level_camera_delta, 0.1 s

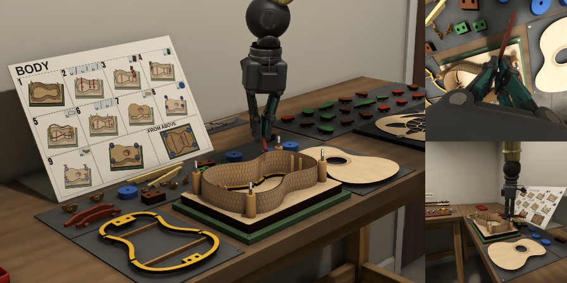R 83 437 1311, -7 100 -2, 99 8 14, 6. Base. Camera 1437, -1 33 94, 100 4 0

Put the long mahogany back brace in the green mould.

R486497441498473502494 B500500500
